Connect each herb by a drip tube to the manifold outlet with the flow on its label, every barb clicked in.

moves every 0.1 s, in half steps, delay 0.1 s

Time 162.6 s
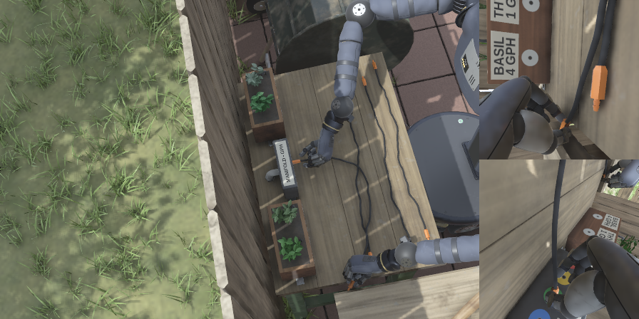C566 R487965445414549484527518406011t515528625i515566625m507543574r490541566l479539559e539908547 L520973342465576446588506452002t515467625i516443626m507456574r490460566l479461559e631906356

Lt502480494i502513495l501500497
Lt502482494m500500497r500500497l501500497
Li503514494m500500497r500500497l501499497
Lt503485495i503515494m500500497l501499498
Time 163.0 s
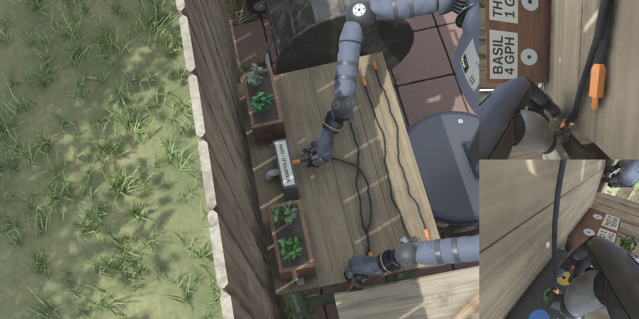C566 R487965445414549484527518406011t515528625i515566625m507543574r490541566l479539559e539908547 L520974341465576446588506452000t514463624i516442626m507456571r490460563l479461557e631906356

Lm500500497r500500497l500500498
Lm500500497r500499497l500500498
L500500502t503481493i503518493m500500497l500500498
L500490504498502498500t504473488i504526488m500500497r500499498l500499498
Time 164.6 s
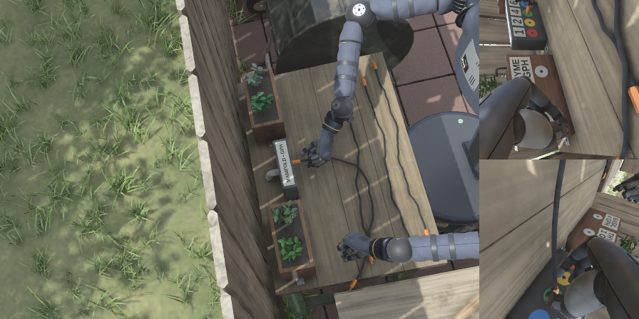C566 R487965445414549484527518406011t515528625i515566625m507543574r490541566l479539559e539908547 L515959359445576464548493412000t515459624i517448626m506456572r490460564l479461557e627902356

L500500500m500500497r500499498l500499498
L502500500r500500498
L505498488502494502500t500499499i500501499m500500499r500500499
L510500473502486502500t500506499i499493500m500500503r500500502l500500502
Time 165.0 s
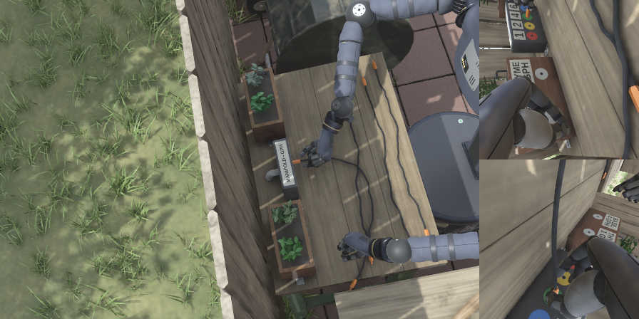C566 R487965445414549484527518406011t515528625i515566625m507543574r490541566l479539559e539908547 L515959358446576464549494413000t515459624i517448625m506456569r490460562l478460555e628902356

L515502461504478502500t500512500i498488500m500500505r500500502
L518504453506472504500t500512500i498487500m500500502r500500502
L516506453506468504500m500500502r500500502l500500502
L513508459506468504500
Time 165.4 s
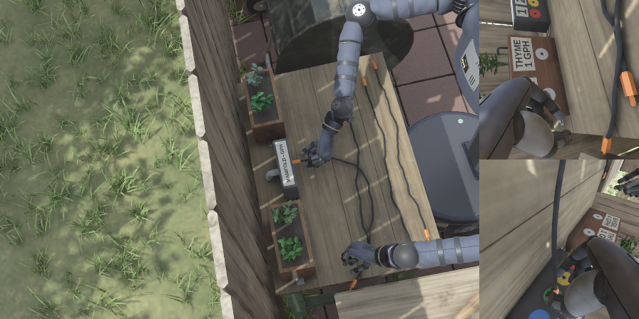C566 R487965445414549484527518406011t515528625i515566625m507543574r490541566l479539559e539908547 L518959349451576457563498422009t514470624i515436625m506456573r490460564l478460557e631902356

L511510469506468504500r500500502
L510510477504468504500l501501501
L505510484504472504500
L503510490506476504500
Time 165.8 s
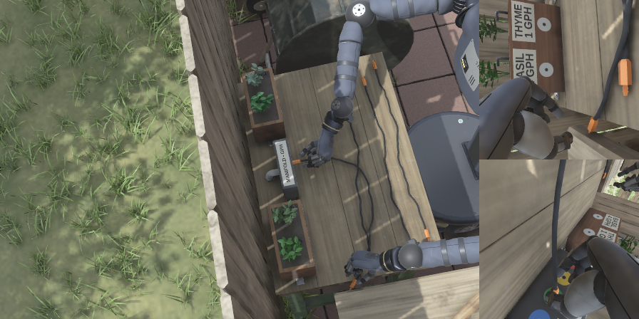C566 R487965445414549484527518406011t515528625i515566625m507543574r490541566l479539559e539908547 L521962342459576449580502440012t515472624i515434625m506456574r490460566l479460559e634901355

L500510498504482504500
L500508500502486502500
L500504500502492502500
hold
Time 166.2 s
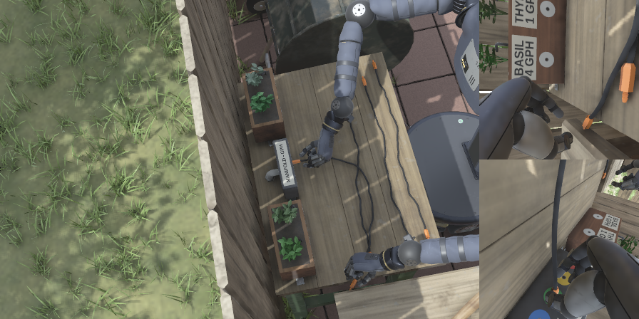C566 R487965445414549484527518406011t515528625i515566625m507543574r490541566l479539559e539908547 L521964341464577447587506450012t515472624i515434625m506456574r490460566l479461560e634902356

hold
hold
L500510498509504493500
L500520496515508487500
L500530496515508491500
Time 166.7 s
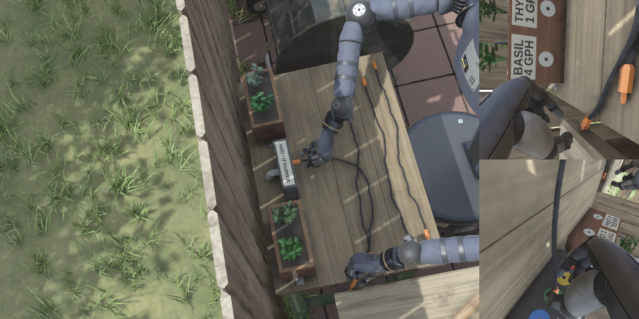C566 R487965445414549484527518406011t515528625i515566625m507543574r490541566l479539559e539908547 L521965341465579449586506450012t515472624i515434625m506456574r490460566l479461560e633902356

L500542498513506493500
L500538500
L502528498502502498500t500502501
hold
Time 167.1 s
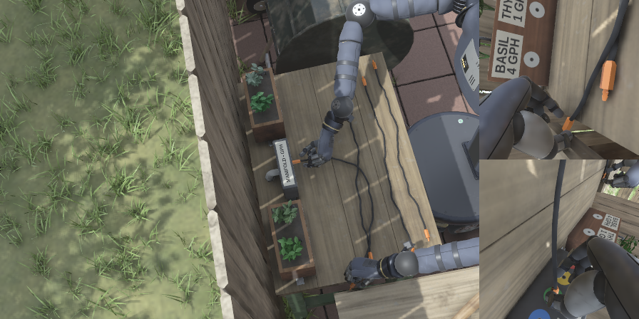C566 R487965445414549484527518406011t515528625i515566625m507543574r490541566l479539559e539908547 L521973341467585458584506446011t515470624i515434625m506456574r490460566l479461560e629904356

L502510498t500502501
Li500500501
hold
Lt499499501i500501501
Lt500496500i501505500
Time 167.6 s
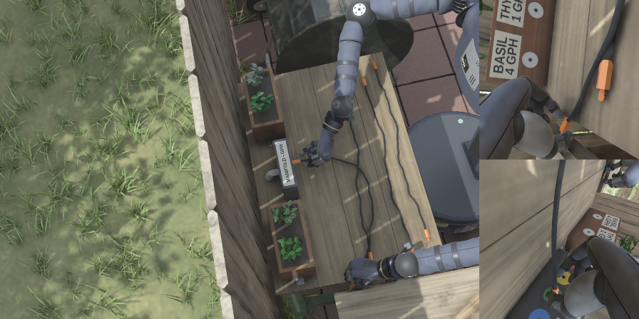C566 R487964445414549484527518406011t515528625i515566625m507543574r490541566l479539559e539908547 L521973341466584458584507446010t515471625i515435626m506456574r490460566l479461560e629904356

Lt500494500
Lt500494500i501507500
Lt500495500i501507500
Lt500495500i501508500
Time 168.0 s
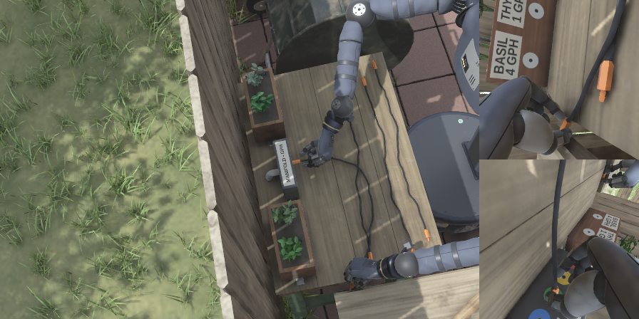C566 R487965445414549484527518405011t515528625i515566625m507543574r490541566l479539559e539908547 L521973342466584458584507446004t515465625i515437627m506456574r490460566l479461560e629904356

Lt500499500i502510499
Lt500498499i501508498
Lt501493497i502512496m500500499r500500499l500500499
Lt501487495i503516494m500500497r500500497l500500497
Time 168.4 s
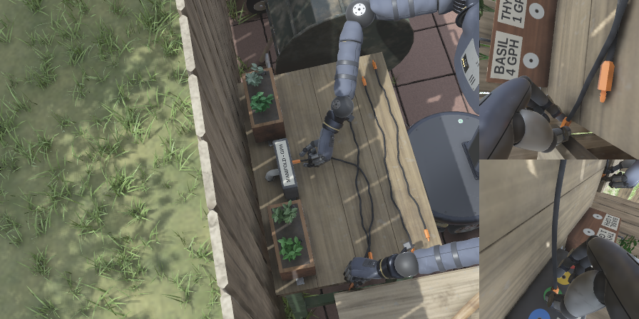C566 R487965445414549484527518405011t515528625i515566625m507543574r490541566l479539559e539908547 L521973342466584458584507446000t515463624i515440627m506456574r490460566l479461559e629904356

Lt501485495i503519493
Lm500500497r500500497l501500497
Lt503486495i503516494m500500497r500500497l501499498
Lt503491497i502509496m500500497l501499498
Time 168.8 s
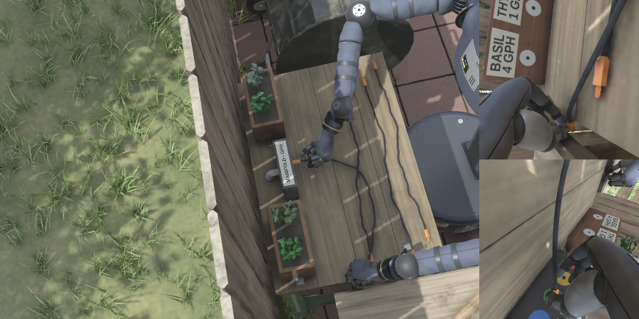C566 R487965444414549484528518406011t515528625i515566625m507543574r490541566l479539559e539908547 L521974341467585458584506446000t514458623i517449624m506456570r491460562l479460556e629904356

Lt502496499i501505498m500500497r500500497l500500498
Lt501506501i499496501m500500505r500500503l499501502
Lt501513501i498486501
Lm500500505
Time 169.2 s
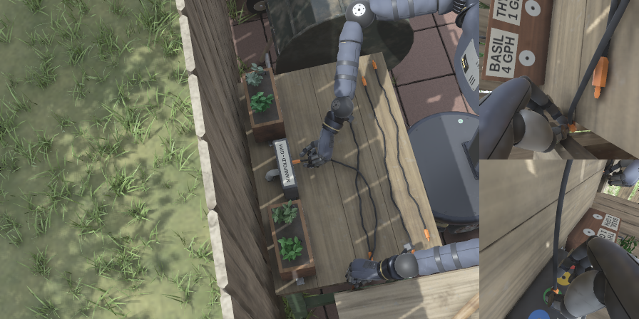C566 R487965445414549484528518406011t515528625i515566625m507543574r490541566l479539559e539908547 L522974341467585458584506446000t514464624i516446624m506456572r491460563l478461556e629904356

Lt501510501i498486501m500500502r499500502l500500502
Lt500508501i498487502r499500502
Lt500509501i498485502l501500502
L500498504t499510501i498484502
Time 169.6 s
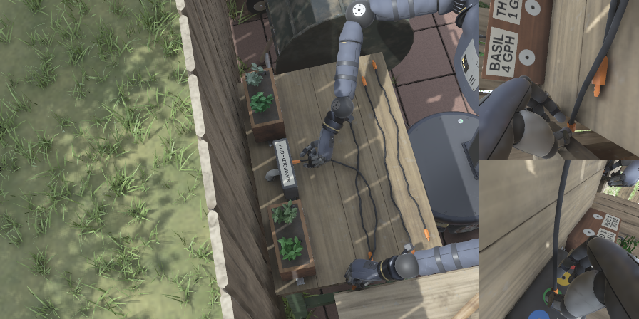C566 R487965445414549484528518406011t515528625i515566625m507543574r490541566l479539559e539908547 L522974341468585458584505446002t517466623i516443623m506456574r490460566l478461559e629904356

L498484504t499511502i498483503
L498464506t497512502i497482503
L500452502t496510502i498487502
L502452498t496507501i500503500
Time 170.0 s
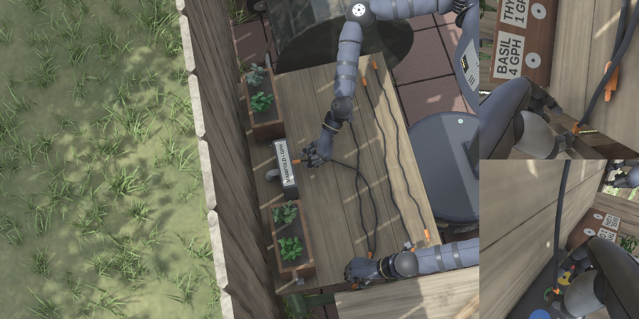C566 R487965445414549485527518405011t515528625i515566625m507543574r490541566l479539559e539908547 L521968342468585458584505446020t517475625i514425626m506456574r490460566l479461559e630903356

L502468496t496503500i501509499
Lt500495499i501510499
Lt501493499
L498500502
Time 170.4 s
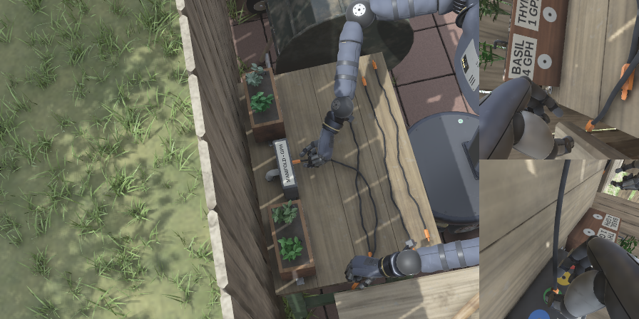C566 R487965445414549485527518406011t515528625i515566625m507543574r490541566l479539559e539908547 L522964341467585458584506446015t514475624i515434625m506456574r490460566l479461559e632902356

hold
hold
L502510496506508495500
L503522492513516489500
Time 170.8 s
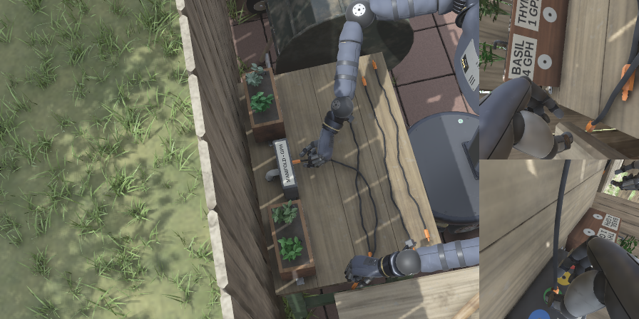C566 R487965445414549484527518406011t515528625i515566625m507543574r490541566l479539559e539908547 L522965341468586461583505444012t515472624i515435625m506456574r490460566l479461559e631902356

L501526490517520485500
L499528492519522486500
L500540496515518489500
L500556496509512493500t504501501
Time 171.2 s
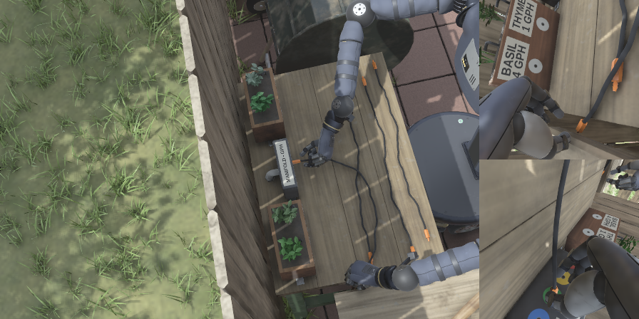C566 R488964445414549484527518405011t515528625i515566625m507543574r490541566l479539559e539908547 L522968340471592475575506434010t510470623i515435625m506456574r490460566l479461559e625905357

L500564496t508502502
L499566494t513505503
L499562494504502494500t518508505
Lt522511506
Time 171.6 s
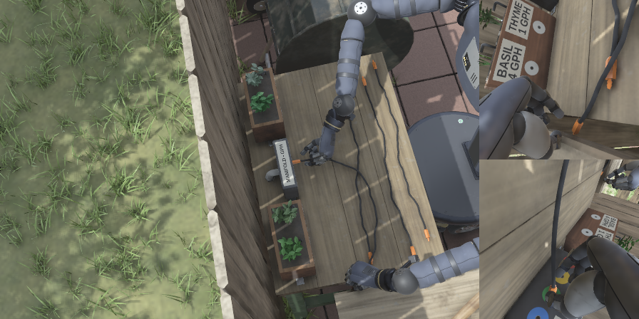C566 R488964446414549484527517405011t515528625i515566625m507543574r490541566l479539559e539909547 L522970340469592476573507432003t501463620i515435625m506456574r490460566l479461559e623907358

Lt525513506
Lt528515506
L500556496t531516505
L502540496t531517505
L504522496t531517505
